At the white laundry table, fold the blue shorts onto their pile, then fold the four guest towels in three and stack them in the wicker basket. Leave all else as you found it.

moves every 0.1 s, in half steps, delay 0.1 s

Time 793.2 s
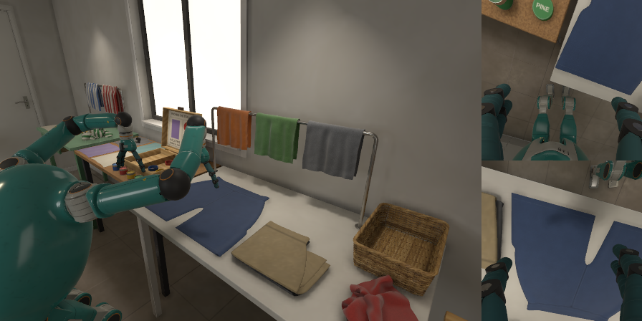C521 R459617489500600499409500541126t500425646i512574647m488574647e452586420 L365624544500600500591500460126t500575645i512426647m488426647e295577563

hold
R500498500503502497500
R500494500508506493500
R502490499511508491500
R503490500514510488500
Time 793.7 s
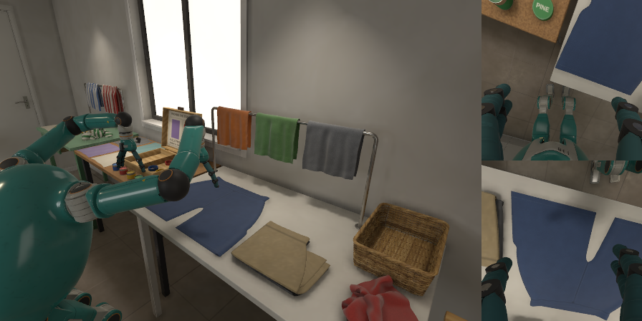C521 R459616489503600503410501543126t500425646i512574647m488574647e452586419 L365624544500600500591500460126t500575645i512426647m488426647e295577563

R503488500515512487500e499510480
R502488499515514487500
R503486500517514486500
R503488500518516484500
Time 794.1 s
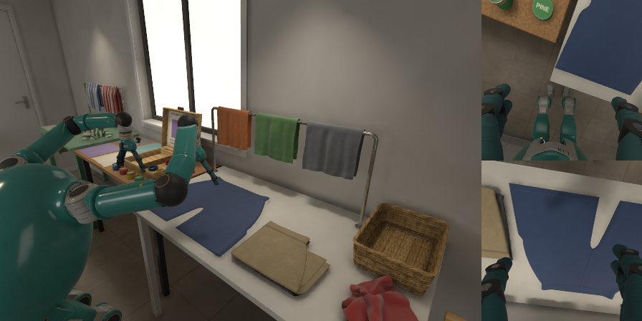C521 R460614489514598513415505552126t500425646i512574647m488574647e452587414 L365624544500600500591500460126t500575645i512426647m488426647e295577563

R501486502520516483500
R503484500520516483500
R503484500520516483500
R503486500521516482500
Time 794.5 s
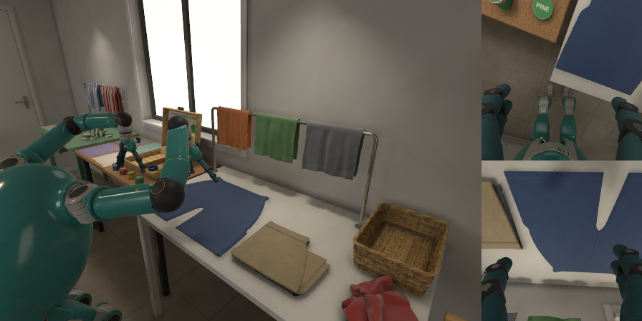C521 R461611489529593525423507563126t500425646i512574647m488574647e450589409 L365624544500600500591500460126t500575645i512426647m488426647e295577563

R502486499521516482500
R503486500520516483500
R503486500520516483500
R501486502520516483500
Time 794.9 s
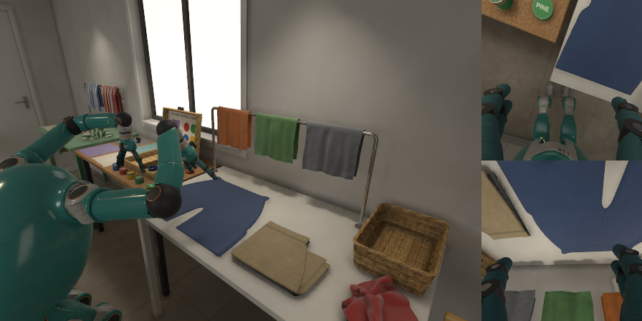C521 R462607490545583534432507573126t500425646i512574647m488574647e449591404 L365624544500600500591500460126t500575645i512426647m488426647e295577563

R501488502518514484500
R503488500518514484500
R503490500517514486500e494498490
R501490502515512487500
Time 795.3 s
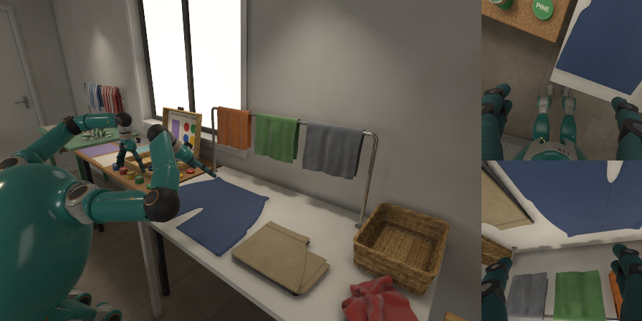C521 R463604490558571539442503581126t500425646i512574647m488574647e448592402 L365624544500600500591500460126t500575645i512426647m488426647e295577563

R501490502514510488500
R501492502512510490500
R501496502508506493500
hold
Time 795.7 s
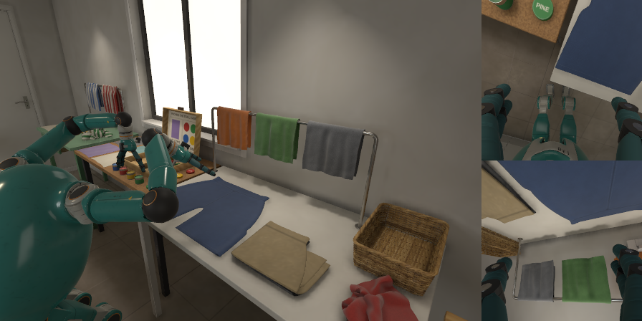C521 R464602490567562540449500586126t500425646i512574647m488574647e448592401 L365624544500600500591500460126t500575645i512426647m488426647e295577563

hold
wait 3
R502504499
R502506499500500503500
R500508500498500504500
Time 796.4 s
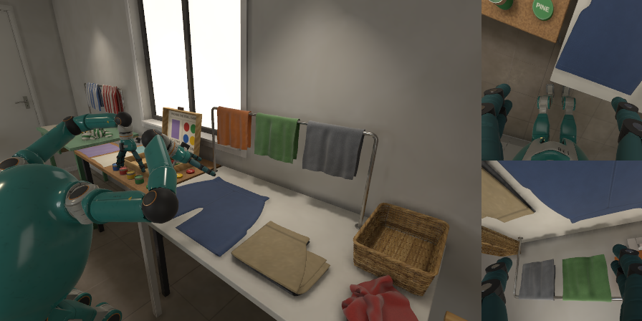C521 R464603490567562541449500586126t500425646i512574647m488574647e448592400 L365624544500600500591500460126t500575645i512426647m488426647e295577563

R500510500498500504500e505510506
R501512502497498505500e508516506
R501514502498498507500e505514503
R501516502498498507500e504514502
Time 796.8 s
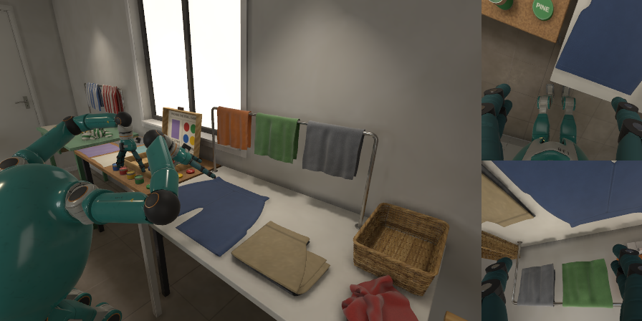C521 R464605490564565540448499585126t500425646i512574647m488574647e448594401 L365624544500600500591500460126t500575645i512426647m488426647e295577563

R501518502498498507500e505518503
R500520503498498510500e505516506
R500522506496498511500e508516509
R500524506496496511500e508520509
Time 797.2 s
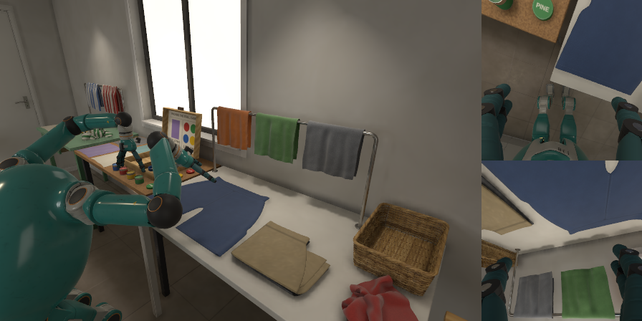C521 R464609491559570540447497585126t500425646i512574647m488574647e450597402 L365624544500600500591500460126t500575645i512426647m488426647e295577563

R497526508496496511500e508518509
R495528510495496512500e509518513
R494528511495494512500e509520513
R492528512495492512500e510524518
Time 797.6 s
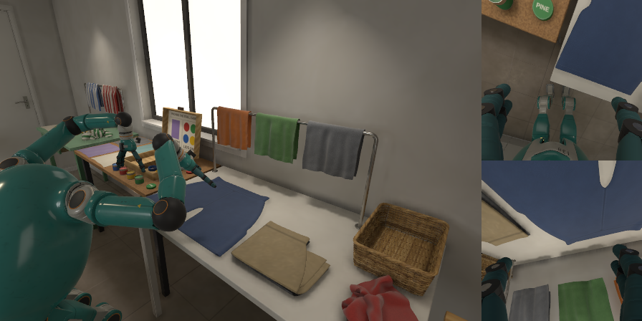C521 R463615493551576539444495583126t500425646i512574647m488574647e451601404 L365624544500600500591500460126t500575645i512426647m488426647e295577563

R490528513496492514500e509522516
R489528518496492514500e510522518
R487528519493490514500e512524524
R484526522493488514500e512522526
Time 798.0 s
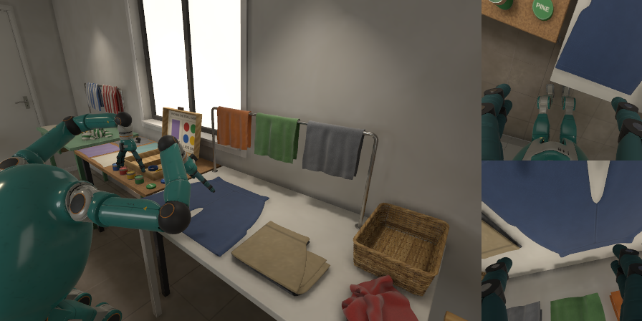C521 R460622496541582539440492579126t500425646i512574647m488574647e453606408 L365624544500600500591500460126t500575645i512426647m488426647e295577563

R483526523493488514500e511518525
R480526523493488514500e510516531
R477524525493486514500e512518532
R475520527494486511500e512514535
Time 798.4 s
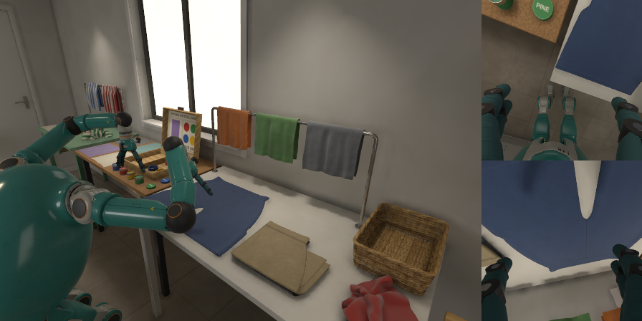C521 R455628501528588538433489574126t500425646i512574647m488574647e456610414 L365624544500600500591500460126t500575645i512426647m488426647e295577563

R475520527494484511500e510510533
R474518528492484512500e509510538 Le500500500
R472514526491484511500e508506540
R471512528492482509500e508504540 Le498502501
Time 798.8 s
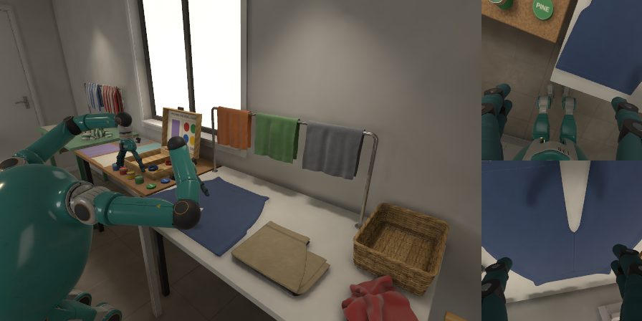C521 R449632507516592535426487566126t500425646i512574647m488574647e458613422 L365624544500600500591500460126t500575645i512426647m488426647e295577563

R471510528491482508500e507500539
R471506525492484507500e505498540
R470506523492484507500e504496541
R471506522490482506500e504492539
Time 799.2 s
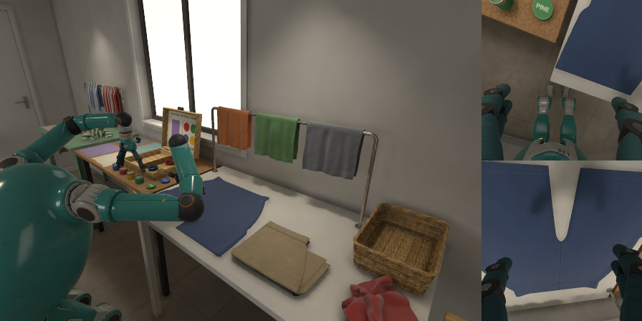C521 R443634513506595530419487557126t500425646i512574647m488574647e460612431 L365625544499600500591500460126t500575645i512426647m488426647e295577563

R474498522491484505500
R473498521491484505500e503488534
R475498517491486502500e502488533
R476496515491486502500e500484531
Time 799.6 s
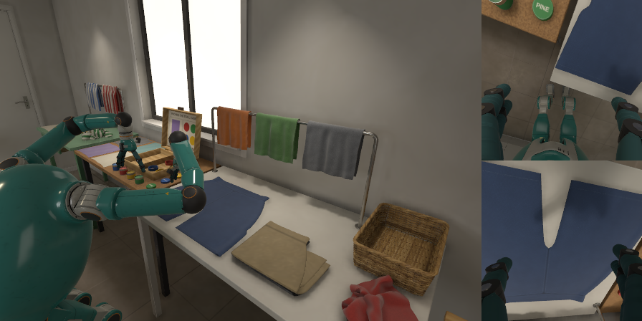C521 R437634517500597523413488547126t500425646i512574647m488574647e460610440 L365624544499600500591500460126t500575645i512426647m488426647e295577563

R478492514491486502500e499478530
R481492511492488499500e499478527
R482492510492488499500e497476527 Le500500500
R484490509492488499500e495474522 Le500500500
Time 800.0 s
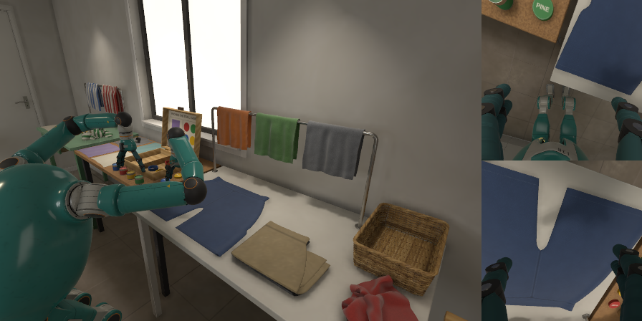C521 R432633520497599516408491539126t500425646i512574647m488574647e460605447 L365624544500600500591500460126t500575645i512426647m488426647e295577563

R485490507492490499500e494472521
R487490506493492501500e494472518
R488488505494492500500e496480514
R493488504495492497500e495476515
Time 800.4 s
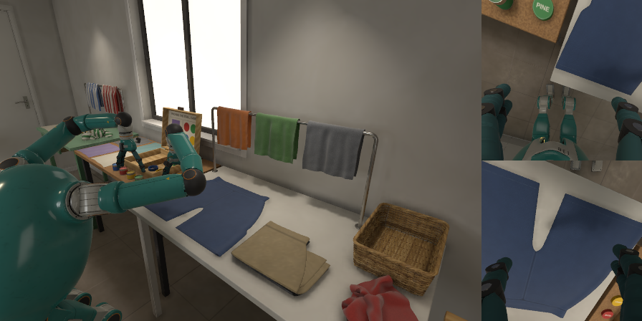C521 R429630522497599510406493532126t500425646i512574647m488574647e459600452 L365624544500600500591500460126t500575645i512426647m488426647e295577563

R493490501493494498500e495478512
R493488501494494500500e494476511
R494490502494494500500e495480510
R496488501496496498500e495482510
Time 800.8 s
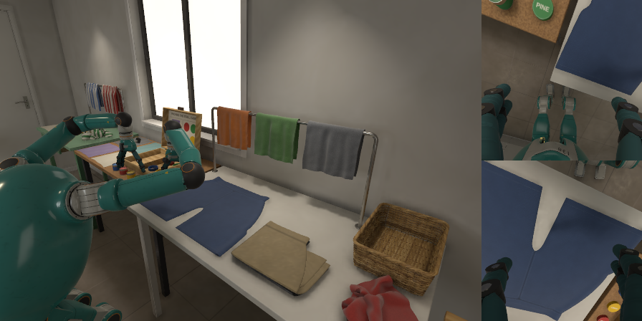C521 R427628522498600505404496528126t500425646i512574647m488574647e458595454 L365625544499600500591500459126t500575645i512426647m488426647e295577563

R497490500496498498500e495482507
R497492500496498498500e495484504
R497492500496496498500e495484504
R499492498e497490503
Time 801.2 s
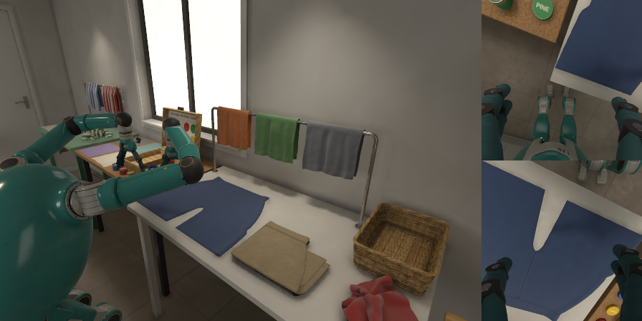C521 R426626522499600502403499526126t500425646i512574647m488574647e457591456 L365624544500600500591500459126t500575645i512426647m488426647e295577563

R499494498499498498500e497490503
R499496498e495488504
R500496500499500498500
hold
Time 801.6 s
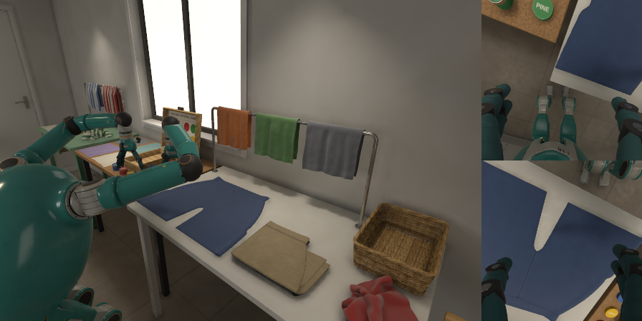C521 R426624521500600500403500524126t500425646i512574647m488574647e456588456 L365624544500600500591500460126t500575645i512426647m488426647e295577563

hold
hold
B500498501
B501494503
B503489504
